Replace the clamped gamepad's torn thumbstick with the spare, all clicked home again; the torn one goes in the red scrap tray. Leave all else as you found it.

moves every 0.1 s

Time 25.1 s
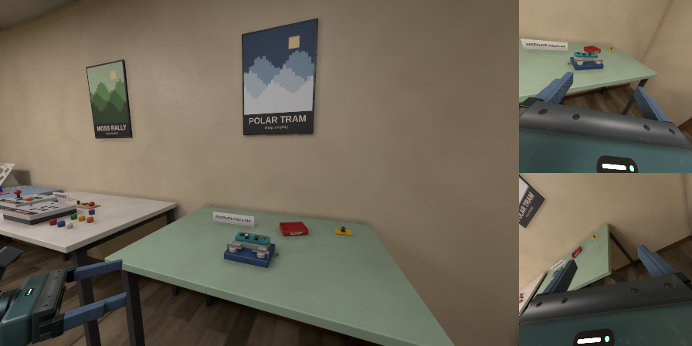C508 R629556275517517597588542478110e600605179 L433565331575513565565501424110e389601234 E518508

hold
E500510
E500535
E500566
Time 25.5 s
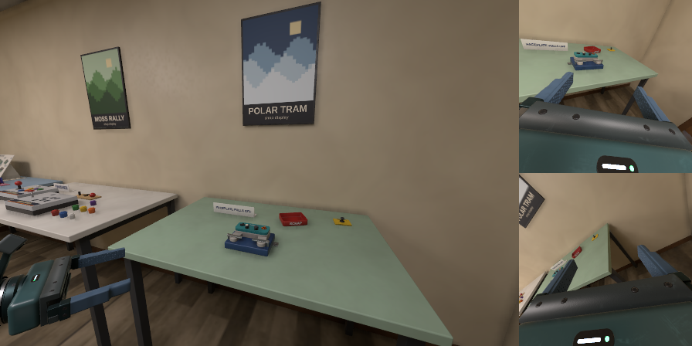C513 R629555275517517597588542478110e600604179 L433564331575513565565501424110e389600234 E518513

E500587
E500590
E500571
hold
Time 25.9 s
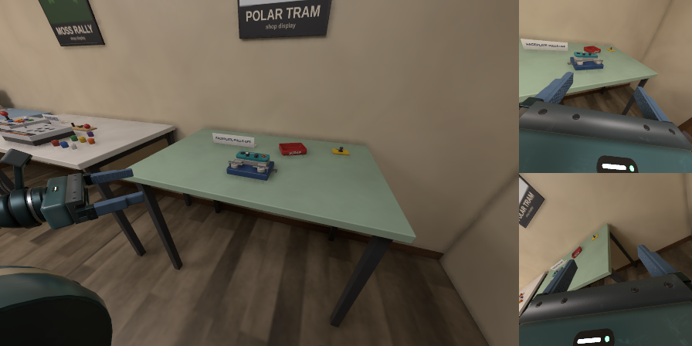C533 R629547277516517597588542478110e600596181 L432556332575513565566501424110e389592235 E518533

hold
hold
hold
hold
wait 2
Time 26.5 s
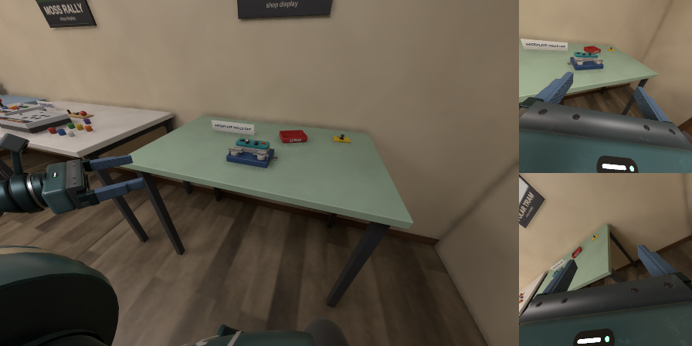C535 R629546277516517597588542478110e600595181 L432555332575513565566501424110e389591235 E518535

B502501500
B509503502
B519506505
B530510507
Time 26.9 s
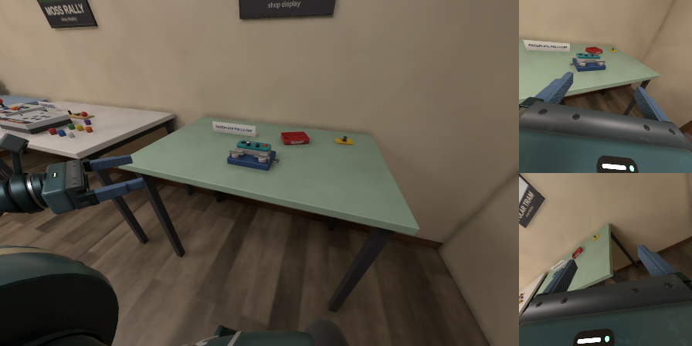C535 R629546277516517597588542478110e600595179 L432555332575513565566501425110e389591234 E518535

B540513509
B548516511
B554518512
B558519513
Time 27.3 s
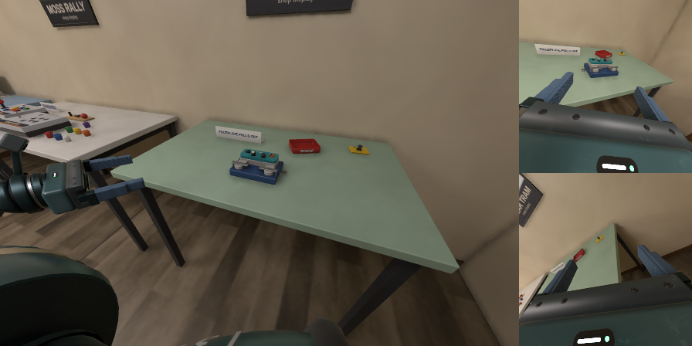C535 R629546277516517597588542478110e600595181 L432555332575513565566501425110e389591235 E518535

B560520514
B560520514
B559519514
B555518513
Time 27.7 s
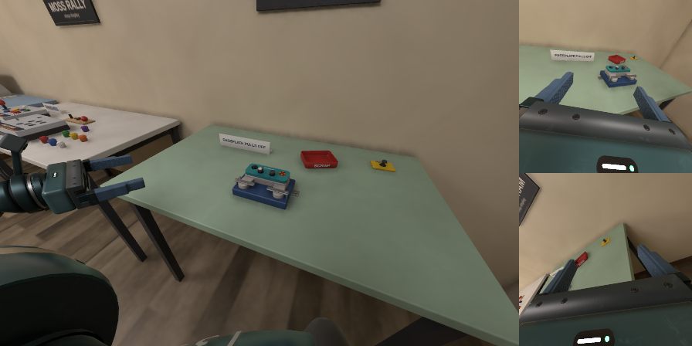C535 R629546277516517597588542478110e600595177 L432555332575513565566501424110e389591232 E518535

B550517511
B543515510
B535511508
B525508506
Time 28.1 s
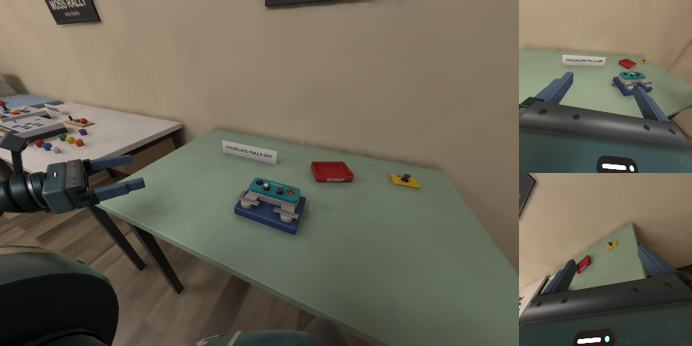C535 R629546277516517597588542478110e600595179 L432555332575513565566501424110e389591233 E518535

B514505503
hold
hold
hold
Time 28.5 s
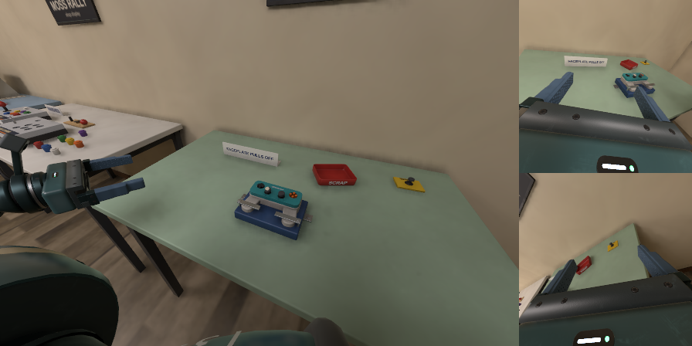C535 R629546277516517597588542478110e600595181 L432555332575513565566501424110e389591235 E518535

hold
hold
R497502505500498500460 L505501501500502501466
R493505512500496499460 L511502502499505503500
R488510522500493498460 L520503505499508507500
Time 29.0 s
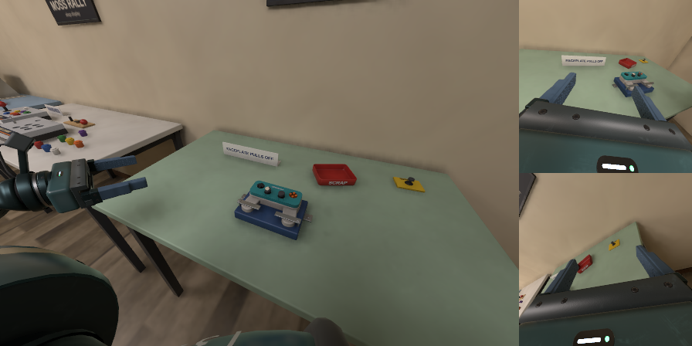C535 R627547280513517598589542481100e601595182 L435556333577515562563502422097e388590237 E518535

R482513531499490497460 L528504507499511509500
R477514537498488496460 L532505507499514510500
R474514540498487496460 L533505507498515510500
R471511540497487496460 L534505507498514511500
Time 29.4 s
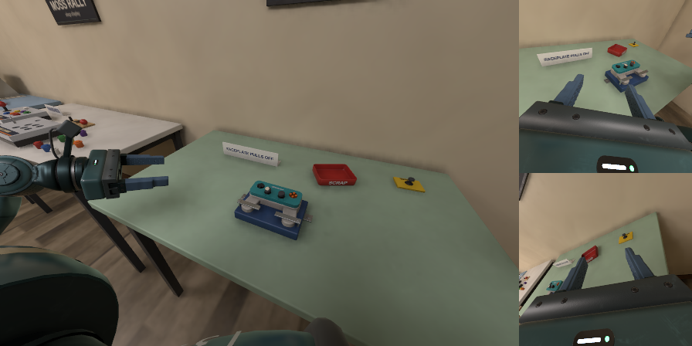C535 R617553296497519598593536496064e607592187 L448558336585528545545508411076e380581250 E518535

R468509539495487495463 L534505508499514511500
R463506535494487494500 L534505508499515510500
R460504530493487493500 L533505507498515510500
R461503523492488493500 L531504506499514510500
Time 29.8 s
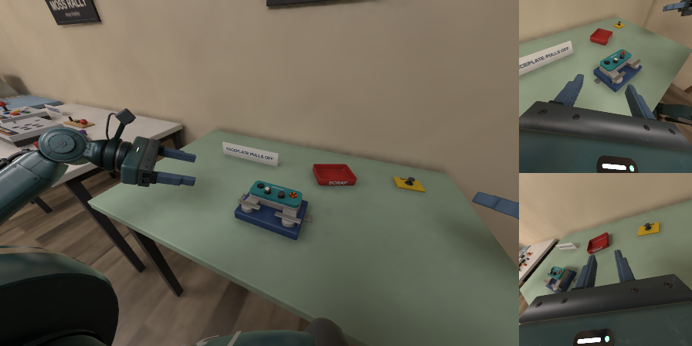C535 R601556312480528594595528512028e621578196 L463561339587544525522511403076e374563269 E518535

R463503516492489493500 L530504506499513509500
R466503510492490493500 L528504506499512509500
R470503506492491493500e510484528 L526503506499511509500
R469502504492491493500e503507538 L526503506499512508500e521441533
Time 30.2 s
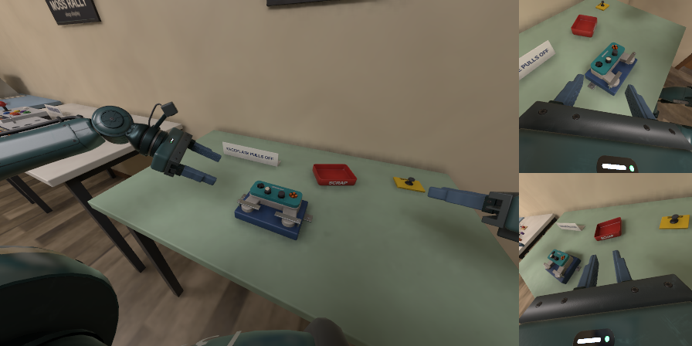C535 R586557317470543585595519524027e630564207 L475563341582557508502511401076e377535285 E518535

R463503504491490492500 L529504507499513509500e531449537
R459503503490489491500 L532505507498514510500
R458502501490489490500 L532505507498515510500
R458502500491490490500 L532505506499515510500
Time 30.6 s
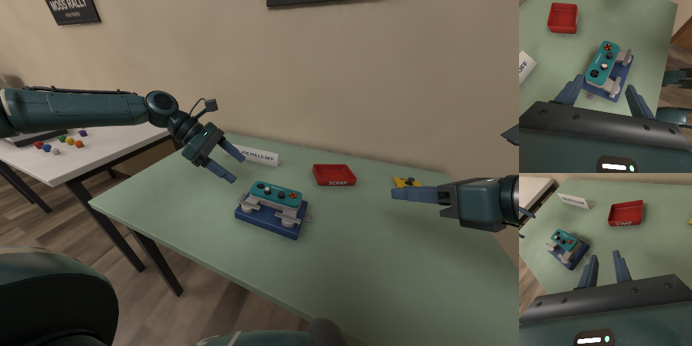C535 R568558318464559572592510537027e628568230 L489566345572568489479506402076e393515302 E518535

R460502500491491490500 L531506506499513510500
R465502499492492491500 L530509504499512509500e541495528
R472501499494494493500 L526513501499509506500e531505523
R479501499495496495500 L521515499499505504500
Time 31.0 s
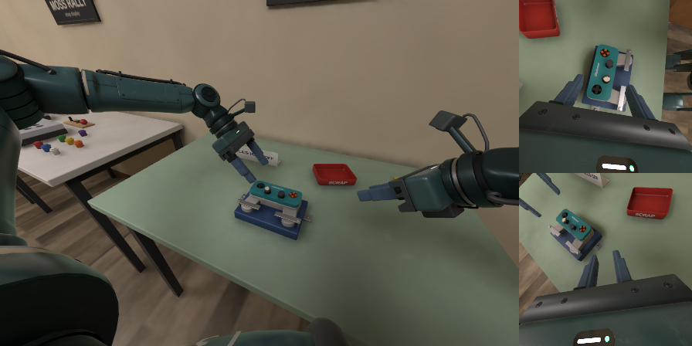C535 R552559318466572561588502547027e622566251 L502570346559577475461500408076e411512314 E518535

R486501500497497497500 L514512498
R492501500498498498500 L508508498
R496500499 L502504499
L500501500
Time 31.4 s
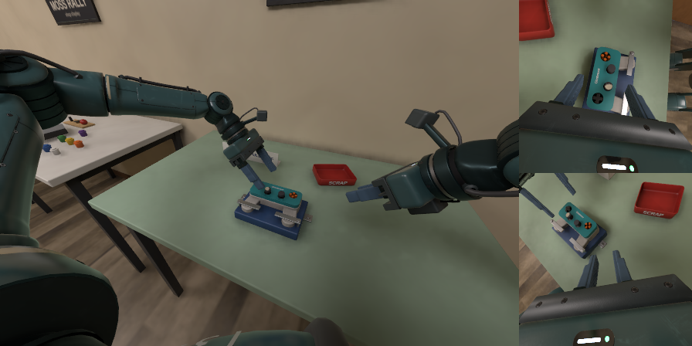C535 R548559318467575557587500550027e619564257 L506574345557578474459499409076e415512317 E518535

hold
hold
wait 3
L503503498
L507508497
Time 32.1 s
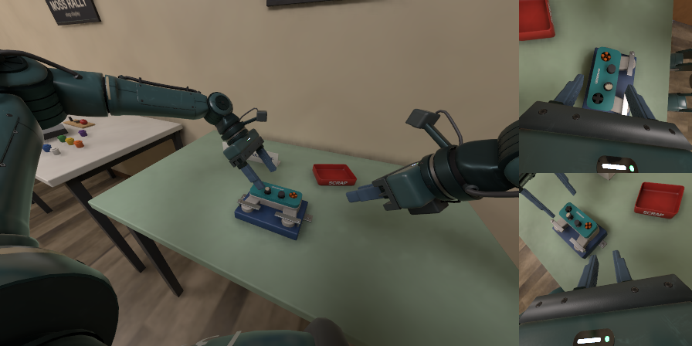C535 R548559318467575557587500550027e619564256 L506574345558578474459500409076e415512317 E518535

L512513495
L514516494500500501500e509507507
L511516495e506511507
L508514497e504510506
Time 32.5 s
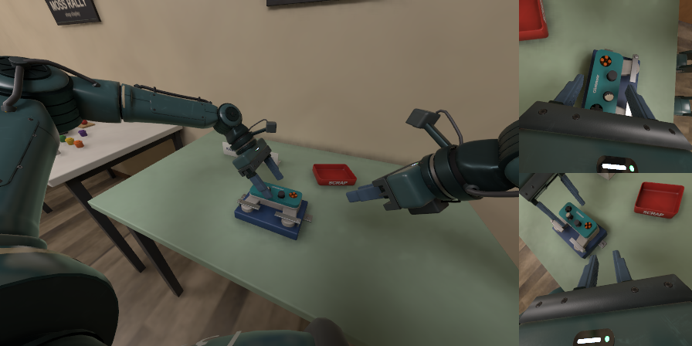C535 R548559318467575557587500550027e619564256 L511581343557578474459499409076e419515319 E518535

L505511498
L502507499
L500504500
hold
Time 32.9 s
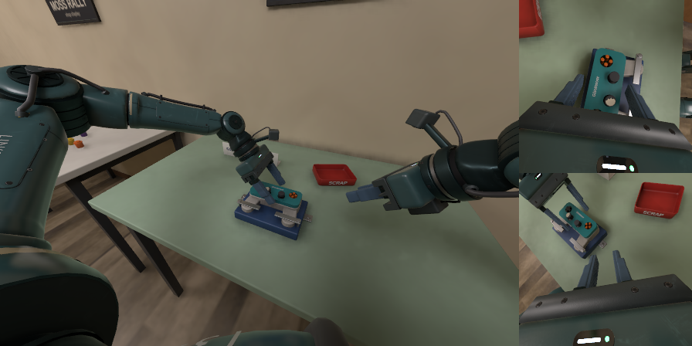C535 R548559318467575557587500550027e619564256 L513584342557578474459499409076e420517320 E518535

hold
hold
L500500500500500500460
L500500500500500500460
L500500500500500500460
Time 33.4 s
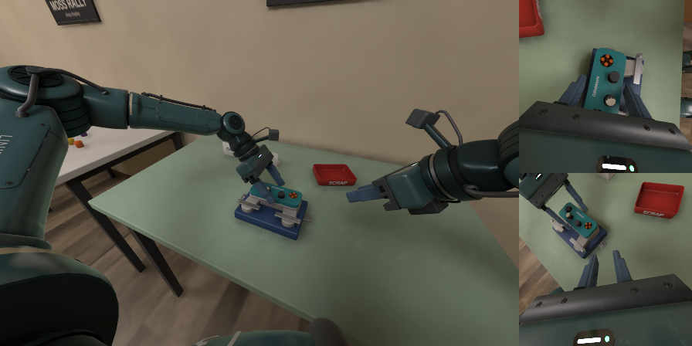C535 R548559318467575557587500550027e619564256 L513584342557578474459499409063e420517321 E518535

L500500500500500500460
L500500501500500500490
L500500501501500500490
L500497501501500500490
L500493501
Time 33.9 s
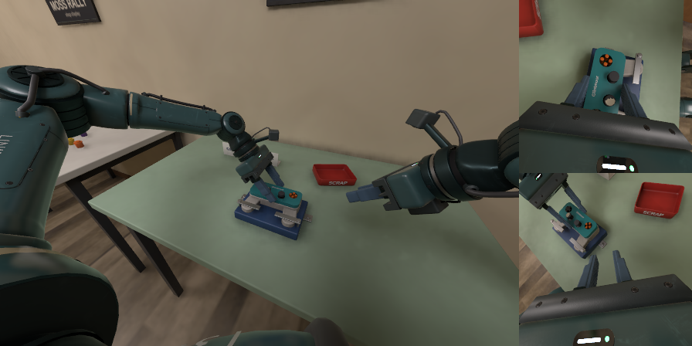C535 R548559318467575557587500550027e619564256 L513584342557578474459499409056e420517320 E518535

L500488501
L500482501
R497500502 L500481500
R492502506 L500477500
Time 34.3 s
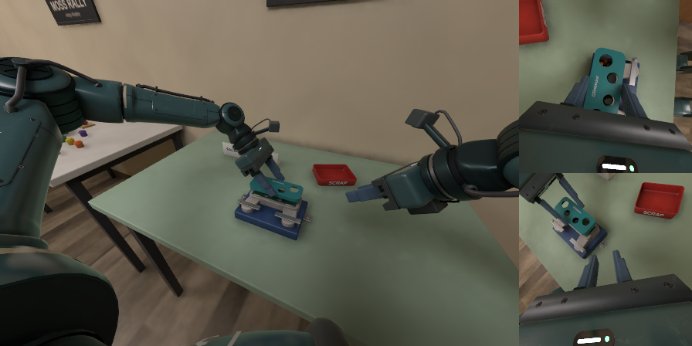C535 R548559318467575557587500550027e619564257 L513578343557578475459500409057e419514319 E518535

R482504510 L496475502499498500500
R472507516 L492479506499494500500
R465508520 L486486512500490500500
R462508522 L480494517500486500500
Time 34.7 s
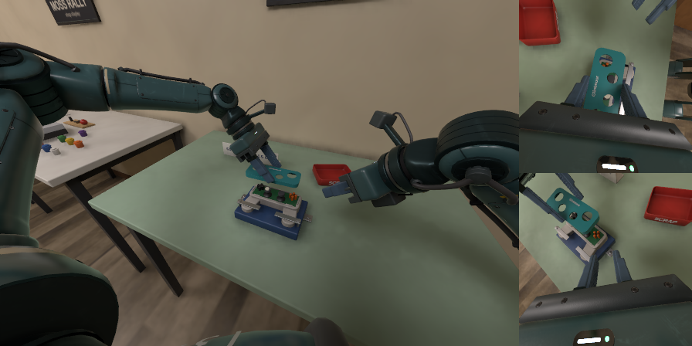C535 R536562325467576557587500550027e611565267 L509569345559578479467500405056e415510316 E518535

R461508523 L476499520500483500500
R461509523 L475500521500482500500
R462510521 L475500521500483500500
R465511519 L475500521500483500500
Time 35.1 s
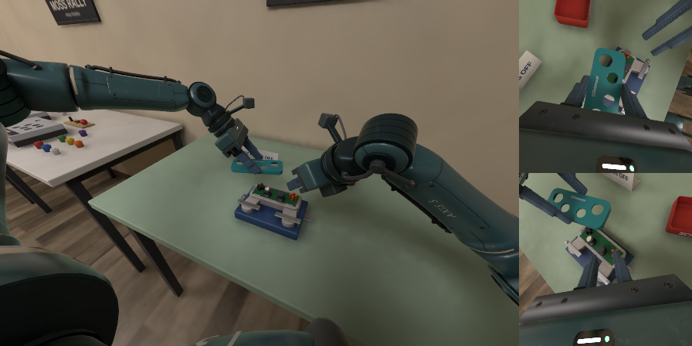C535 R519566335467576557587500550027e597565279 L498568355562578495493499400056e407510310 E518535

R470513517 L476500521500483500500
R476513514 L477499520500483500500
R483511511 L479499518500485501500
R489508507 L483500514500488501500
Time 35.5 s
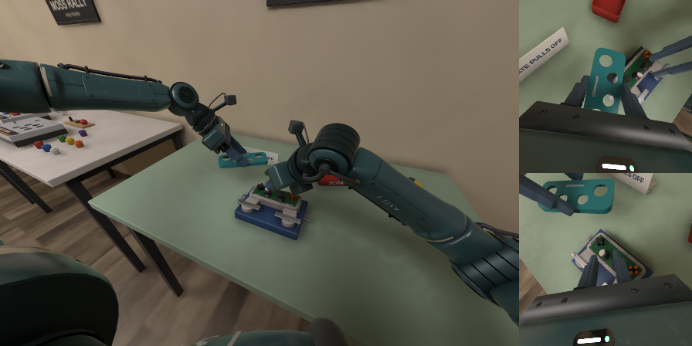C535 R508571341468576557587500550027e588566284 L488568363561578511518500402056e402509306 E518535

R494505503 L487500510500492500500
L492500507500495500500
L496500504500497500500
hold
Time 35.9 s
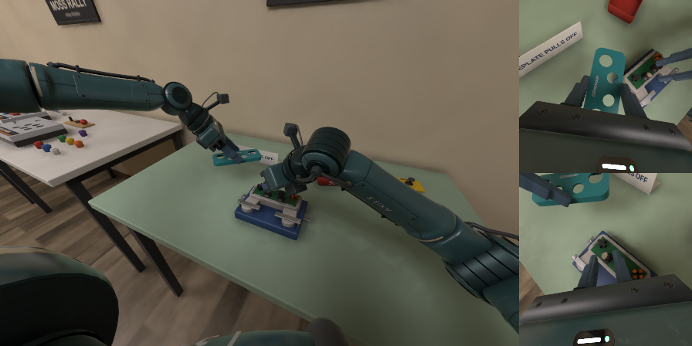C535 R506572342467575557587500550027e587567284 L484568367560578516527499404056e400508304 E518535

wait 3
R500501500
hold
R500500500
hold
hold
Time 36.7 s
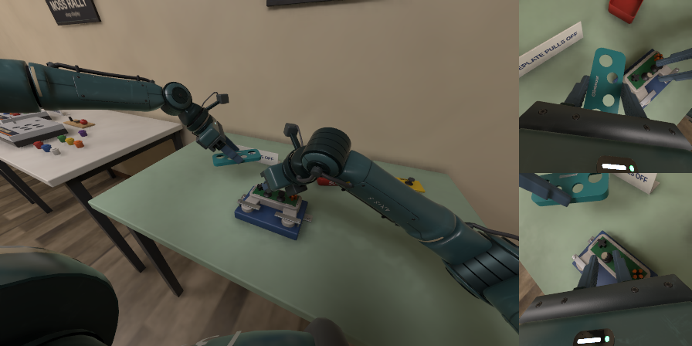C535 R506573342467575557587500550027e587567284 L484568367560578517527499404056e400508304 E518535

R498502503
R496505505
R495509506
R496510506
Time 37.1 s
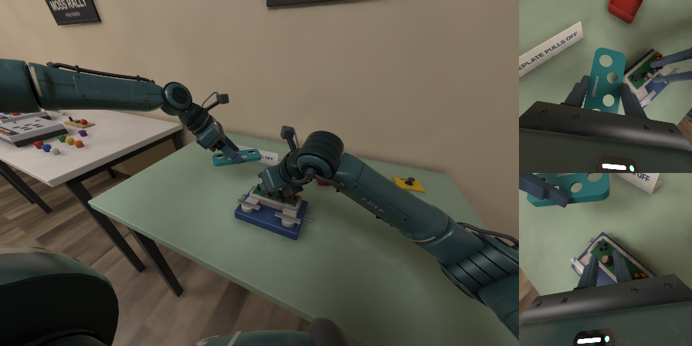C535 R504575344467575557587500550027e585567284 L484568367560578517527499404056e400508304 E518535

R497509504
R499506501
R500503500
hold
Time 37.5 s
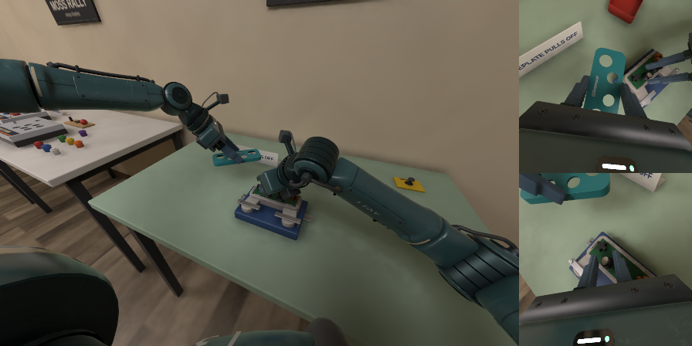C535 R504578345467575557587500550027e585569284 L484568367560578517527499404056e400508304 E518535

hold
hold
R500500500500500500473
hold
hold
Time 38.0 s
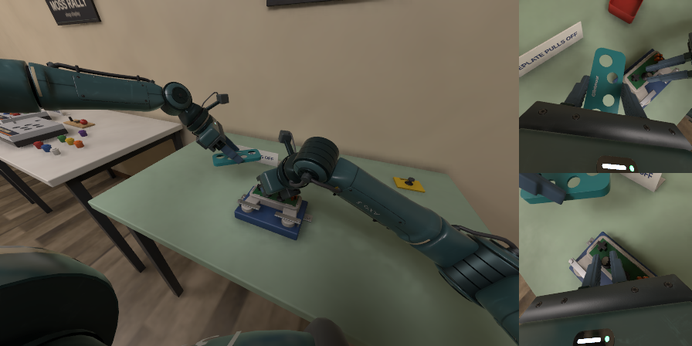C535 R504578345467575557587500550016e585569284 L484568367560578517527499404056e400508304 E518535

hold
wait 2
R500498500
R500494500
R500489500
